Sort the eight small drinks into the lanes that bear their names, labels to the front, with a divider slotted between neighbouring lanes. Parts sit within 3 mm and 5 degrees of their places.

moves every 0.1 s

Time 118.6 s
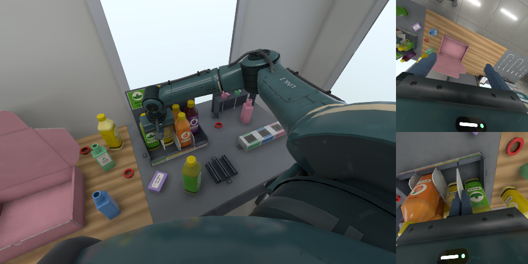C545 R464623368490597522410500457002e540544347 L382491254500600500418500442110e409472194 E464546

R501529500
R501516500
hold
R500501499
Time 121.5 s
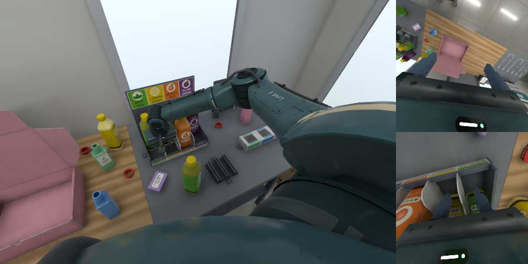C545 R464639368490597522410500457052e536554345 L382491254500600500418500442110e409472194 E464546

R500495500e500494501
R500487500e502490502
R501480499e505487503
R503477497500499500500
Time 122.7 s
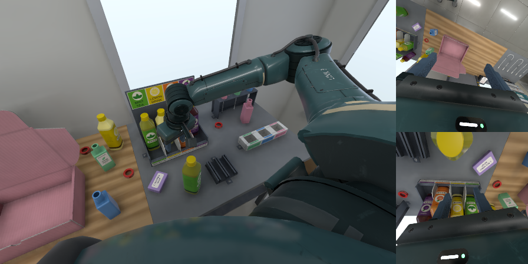C545 R484607343484597517428500430052e563537345 L382491254500600500418500442110e410472194 E464546

R529470466499486499500
R527475468499487499500
R523483473499490499500
R517495480499493499500
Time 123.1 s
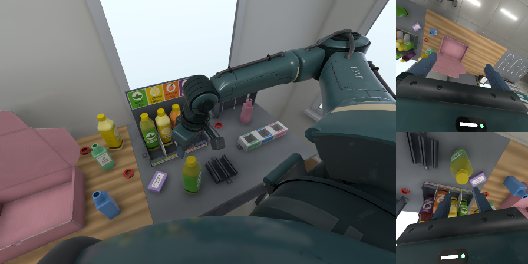C545 R495598330482598513441500419052e576533341 L382491254500600500418500442110e409472195 E464546

R511504486499495499500
R505512493499497499500e504501500
R501512498
R500506500
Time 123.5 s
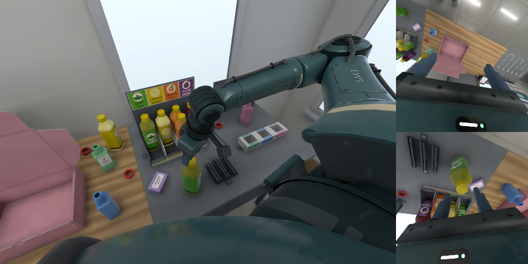C545 R497603328483598512445500417052e578535340 L382492255500600500418500442110e409472194 E464546

R500501500500500500500
hold
hold
R500508500
R499517500
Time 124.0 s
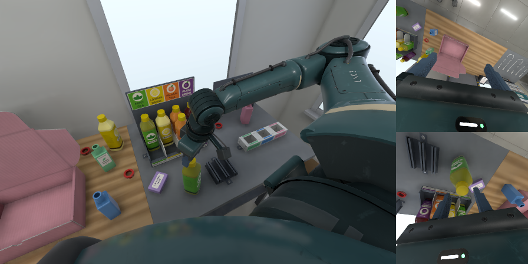C545 R497605328483598512445500417052e578536340 L382492254500600500418500442110e409472194 E464546

R499519500
R499516500
R500510500
hold
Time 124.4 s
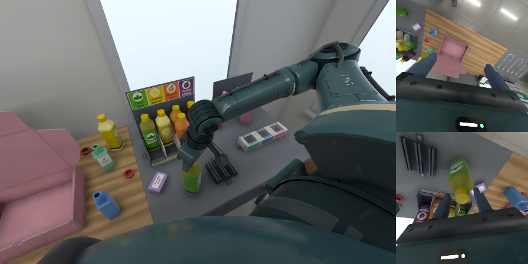C545 R497611328483598512445500417052e576539341 L382492254500600500418500442110e409472194 E464546

hold
hold
R500499500500500500460
R500499500500500500460
R500500500500500500460
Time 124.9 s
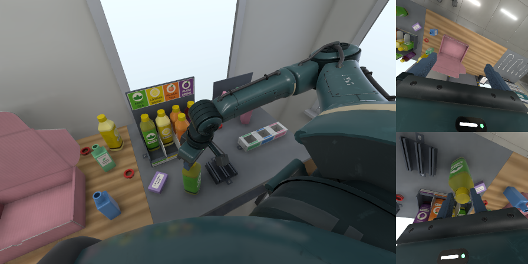C545 R497611328483598512445500417038e576539340 L382492254500600500418500442110e409472194 E464546

R500500500500500500462
hold
hold
R500496500
R499488501
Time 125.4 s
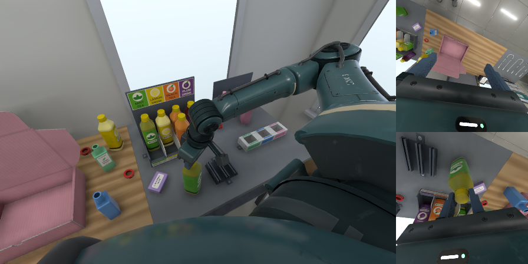C545 R497610327483598511445500417032e577538340 L382492254500600500418500442110e409472194 E464546

R495481504500502501500
R490480508500505501500
R483478515501509500500
R476475522501514500500e476486508
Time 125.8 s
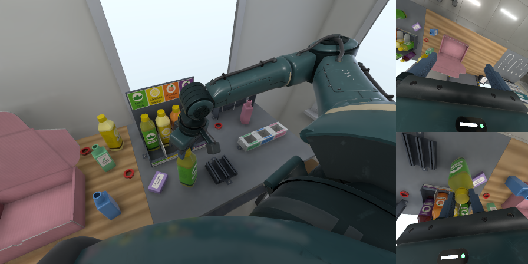C545 R491601333484598514436500423032e573535342 L382492254500600500418500442110e409472194 E464546

R470472527500517500500e471485509
R466469530500519500500e467485508
R463467532501521501500e464485507
R463467532501521501500e463484504
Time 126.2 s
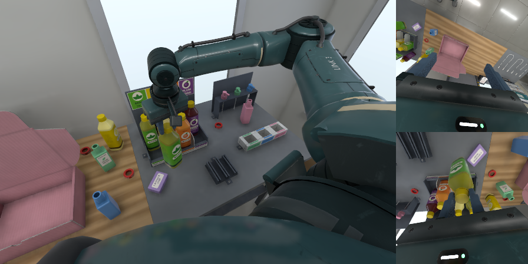C545 R477587346489598517416500446032e559529345 L382492254500600500418500442110e409472194 E464546

R464467532501520501500
R465468531501520500500
R468474529501518500500
R474486523501515501500
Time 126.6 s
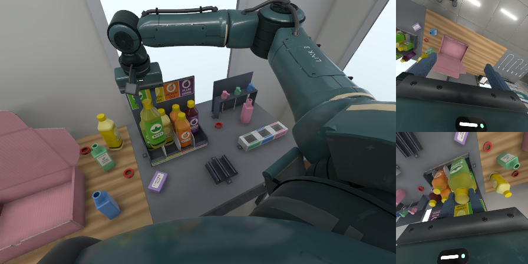C545 R462575359495598520404501471032e542522346 L382491254500600500418500442110e410472194 E464546

R480500518501512501500
R488515512500507500500
R494523507500504500500e491507500
R498521503
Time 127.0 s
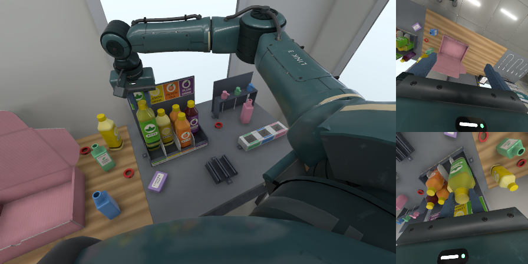C545 R457582364496598521402500482032e534525345 L382491254500600500418500442110e410472194 E464546

R500512500
R501505499
hold
hold
hold
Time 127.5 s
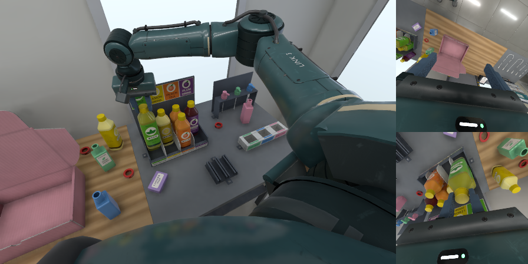C545 R457585364496598521402500481032e534526346 L382491254500600500418500442110e409472194 E464546

R498502502
R496508504500499500500
R497518503
R499526501
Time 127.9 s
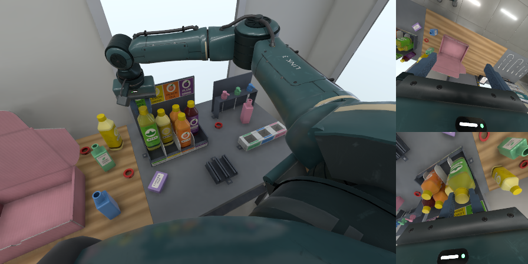C545 R456589365496598520402500481032e532529346 L382491254500600500418500442110e410472194 E464546

R501531500
R501531499
R500526499
R500518499e496507500
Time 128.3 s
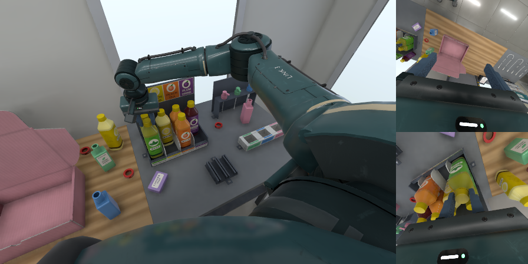C545 R456602365496598520402500481032e531536346 L382491254500600500418500442110e409472194 E464546

R500511499e497502500
R500507499
hold
R500499500
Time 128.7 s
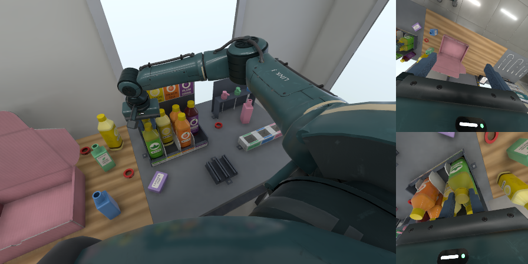C545 R456608366496598520402500481032e531537346 L382491254500600500418500442110e409472194 E464546

hold
hold
R500500500500500500520
hold
R501501499
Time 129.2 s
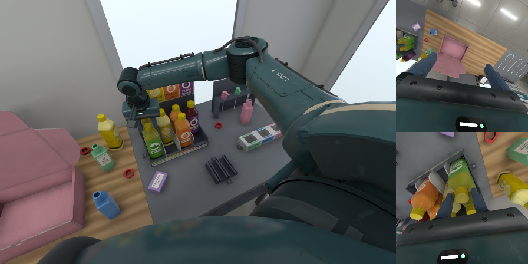C545 R456607366496598520402500481041e530537346 L382491254500600500418500442110e409472194 E464546

hold
R501500500
R500492500
R499485500
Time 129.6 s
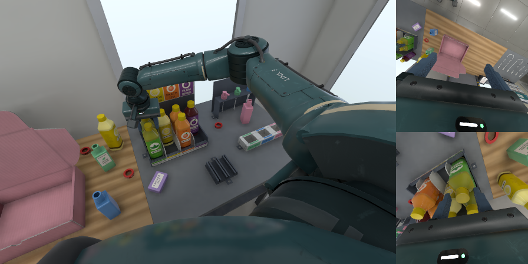C545 R456606366496598520402500481052e531537346 L382491254500600500418500442110e409472194 E464546

R496484499500498500500
R492487497500495500500
R484492495500490500500
R476495492500486500500
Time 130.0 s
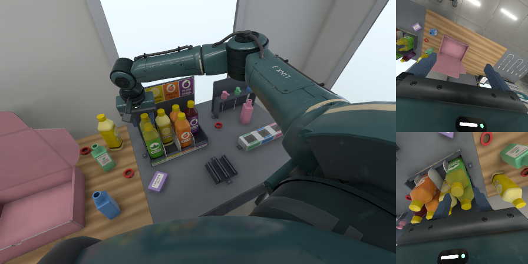C545 R452601364494598520404500473052e529535345 L382491254500600500418500442110e409472194 E464546

R469496489500482500500
R464496487500478500500e474500492
R467496488500480500500e474499491 Le500500500
R472496490501483501500e477499492
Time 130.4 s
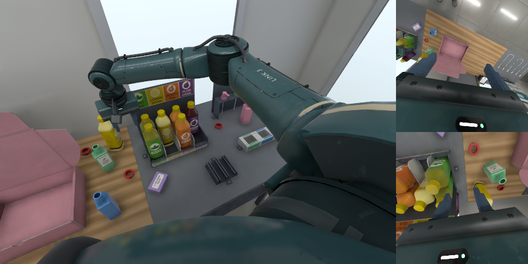C545 R438599359489598517416500445052e517535342 L382492254500600500418500442110e409472194 E464546

R480498494500488501500
R487498496500492500500
hold
hold
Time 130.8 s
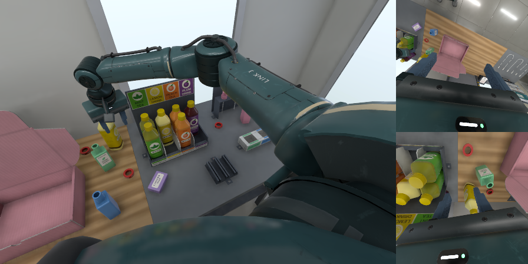C545 R431598357487598516424501435052e512535340 L382491254500600500418500442110e409472194 E464546

R500500500
hold
R500500500
R502500501 B500500501
R504500502 B500501503
R507500503500501500500 B501502505
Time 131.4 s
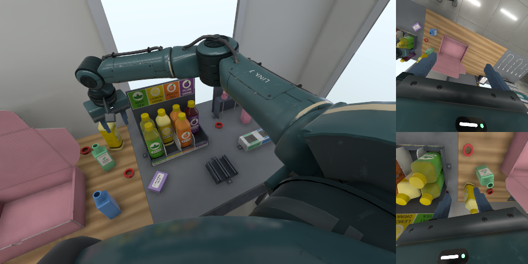C545 R432598358487598516424500435052e513535340 L382491254500600500418500442110e409472194 E464546

R510500504500502500500 B502502507
R512500506500502500500 B502503509
R514500507500502500500 B502504511
R517499507500503500500 B503505513
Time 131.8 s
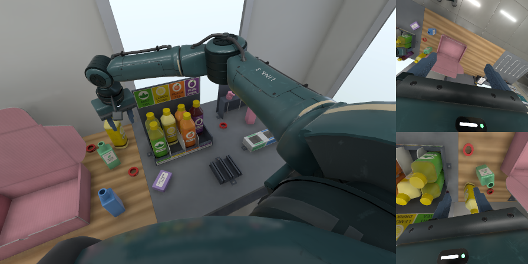C545 R437598360487598517422500437052e518535342 L382491254500600500418500442110e409472194 E464546

R520499507500503500500 B503505515
R522500508500503500500 B503505517
R523500508500504500500 B503506518
R526500509500504500500e524495505 B504507519
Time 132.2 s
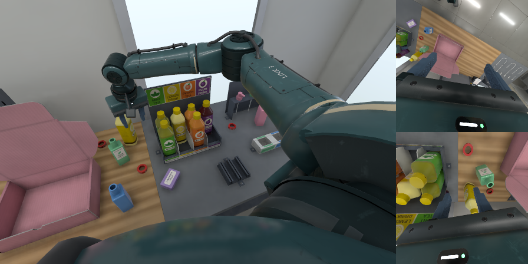C545 R447598363487598517419500441052e527534345 L382491254500600500418500442110e409472194 E464546

R527500508500504500500 Le500499499 B504507520
R528500509500504500500 B504507521
R530500509500504500500 B505507522
R532501508500505499500 B505507523
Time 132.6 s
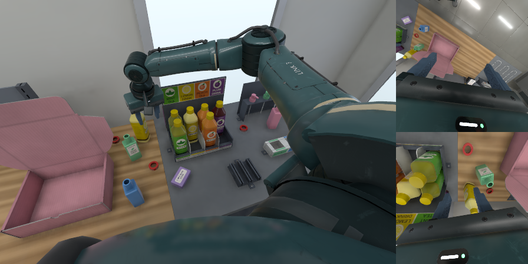C545 R458598367488598518416500446052e538533347 L382491255500600500418500442110e409472193 E464546

R531500508500505499500 B504508523
R532500508500505500500 B504508523
R533499506500504500500 B505508523
R533500506500504500500 B505508523
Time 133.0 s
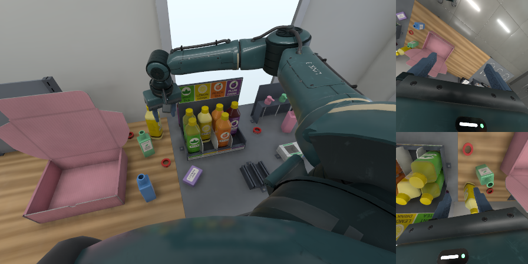C545 R474598370490598519412500453052e552533347 L382491254500600501418501442110e409472194 E464546

R532501507499505500500 B505508523
R530500505499505500500 B504508523
R531499504500504499500 B504508522
R530499503500504499500 B504507521
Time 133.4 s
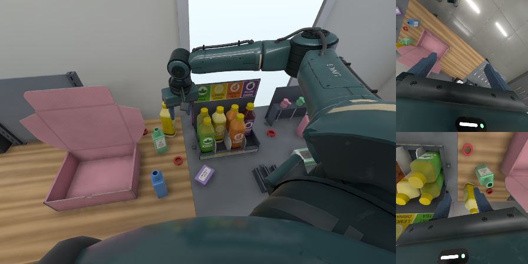C545 R488598372491598519409500459052e565533345 L382491254500600500418501442110e409472194 E464546

R528500503500504500500 B504506520
R526501503500504500500 B504506519
R524500502500504500500 B504506517
R523500501500503500500 B503506516
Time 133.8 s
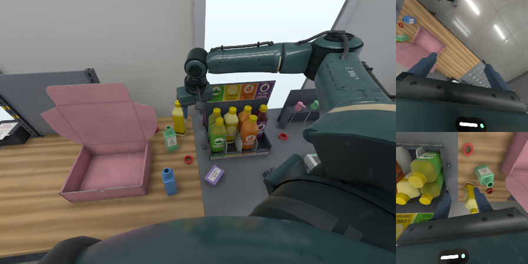C545 R498598373492598520407500464052e574534341 L382491254500600500418500442110e409472193 E464546

R520500501500503500500 B503505515
R517500501 B503504513
R515500501500502500500 B502503511
R512500500500502499500e509497495 B501503508
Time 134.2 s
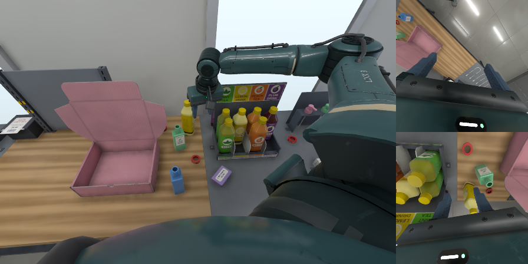C545 R508598373493598520405500468052e582535338 L382491254500600500418501442110e409472194 E464546

R510500500e505497497 B501503507
R506500500500501500500 B501502505
R504500500
hold
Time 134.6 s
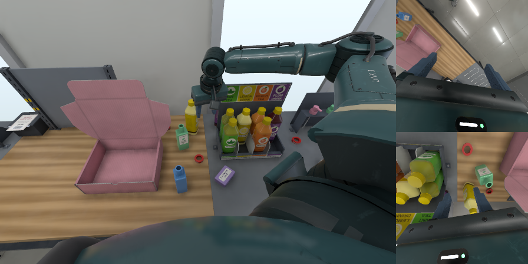C545 R511598373494598520405500470052e584533337 L382491254500600500418501442110e410472194 E464546

hold
hold
hold
R497501507500498500500
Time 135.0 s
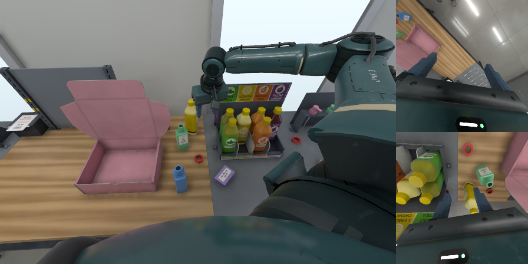C545 R511598373494598520405500470052e584533337 L382491254500600500418500442110e410472194 E464546

R493502515500495500500
R488503524500491500500
R483504533500487500500
R479506541500484500500
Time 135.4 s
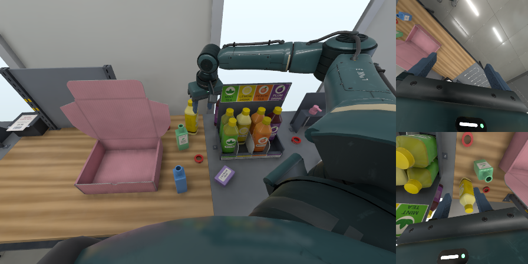C545 R507599381492598519408500460052e577534340 L382491254500600500418500442110e409472194 E464546

R477506545500482500500
R479505541500484500500e462504512
R482504535500487500500e465503509
R488503525500491500500e474503506
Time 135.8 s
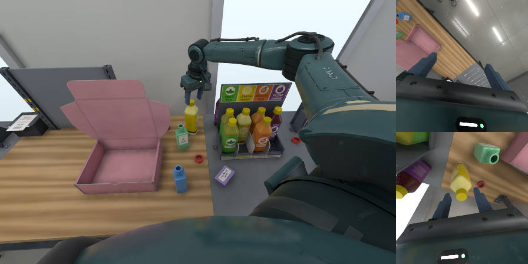C545 R498601400488598516421500439052e561536345 L382491254500600500418500442110e410472194 E464546

R492502516501494500500
R497501508501497500500
hold
R500500500
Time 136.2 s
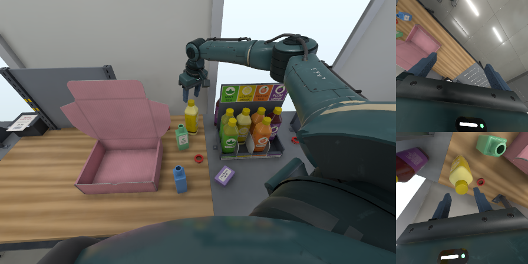C545 R495602406486598515426500433052e556537346 L382491254500600500418500442110e409472194 E464546

hold
R500501500
R500508500
R501516501
R501518501
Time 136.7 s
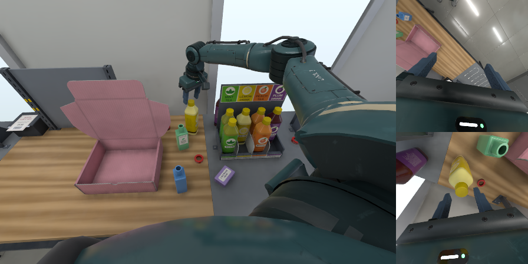C545 R495604406486598515426500433052e556539346 L382491254500600500418500442110e409472194 E464546

R500516500
R499509500
R500503500
hold
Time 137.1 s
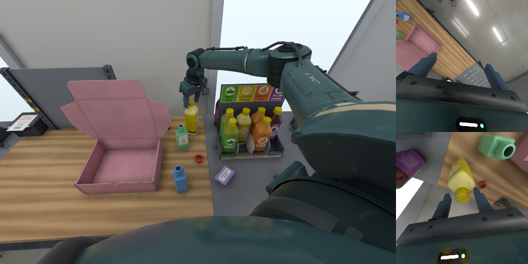C545 R495610406486598515426500433052e555541346 L382491254500600500418500442110e409472194 E464546

hold
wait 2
R500499500500500500460
R500499500500500500460
R500500500500500500460
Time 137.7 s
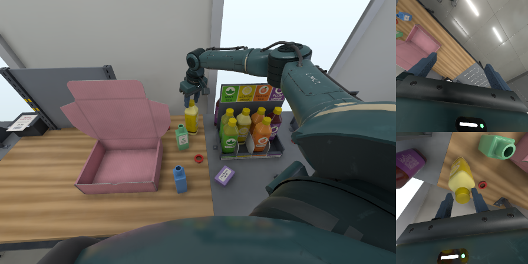C545 R495610406486598515426500433039e555541346 L382491254500600500418500442110e409472194 E464546

R500500500500500500461
hold
hold
R500496500
R500488500
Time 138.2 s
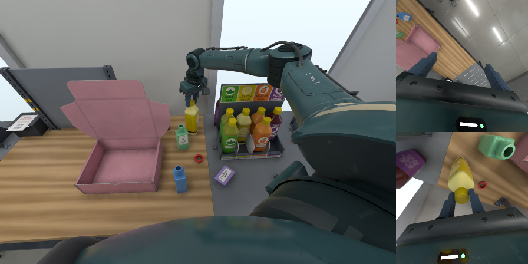C545 R495609406487598515426500433032e555540346 L382491254500600500418500442110e409472194 E464546

R503479497500501501500
R508475490501504501500
R515470481500507500500e528484494
R520465473500509500500e535480491
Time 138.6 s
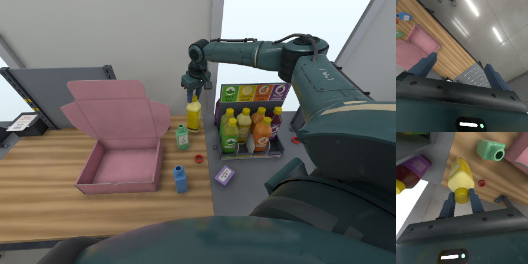C545 R499600401487598516422500437032e563536345 L382491254500600500418500442110e409472194 E464546

R522465466500511500500
R521469459500513500500
R518475452500514501500
R513484446499515501500
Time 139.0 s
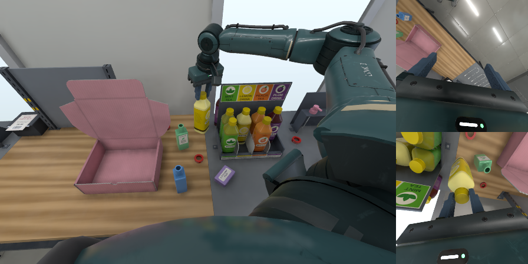C545 R508587384490598519412501453032e579530339 L382490254500600500418500442110e410472195 E464546

R508491444499515500500
R505495443500515500500
R508497445500516500500e515499491
R514498449499516500500e516499490
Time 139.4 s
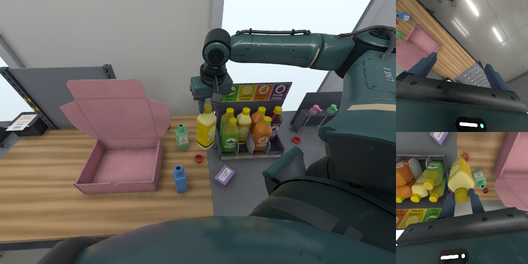C545 R511585359495598521403500475032e588531334 L382491254500600500418500442110e410472194 E464546

R524498460499516500500e520503486
R536498472500517500500
R546499485500517500500
R554499495500517500500
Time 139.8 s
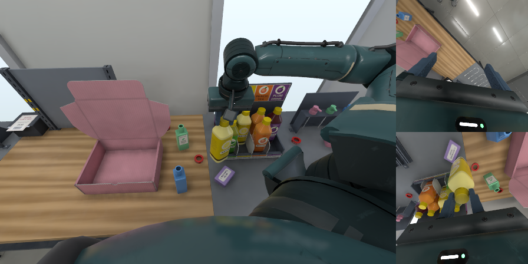C545 R526585346500598521400500500032e600534324 L382491254500600500418500442110e409472194 E464546

R556499504500517500500
R553498510500516500500e528516459
R544498519500516499500e517512473
R531499530500516499500
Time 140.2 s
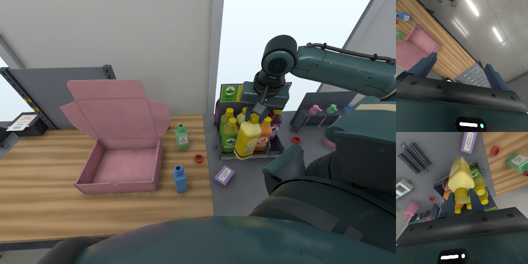C545 R548585351505598520403500525032e613540307 L382491254500600500418500442110e409472195 E464546

R518499538500515500500
R507499540500512500500
R500498534500509500500
R498498524501506500500
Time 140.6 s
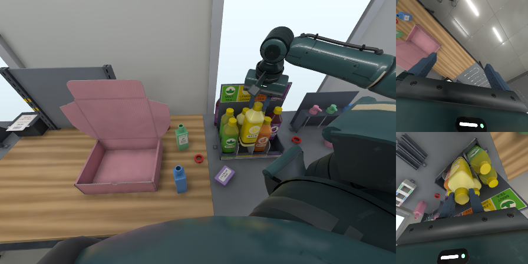C545 R554585367509598518410500543032e609538313 L382491254500600500418500442110e409472194 E464546

R498498513501503500500
R499498505
hold
R499498500500500500500
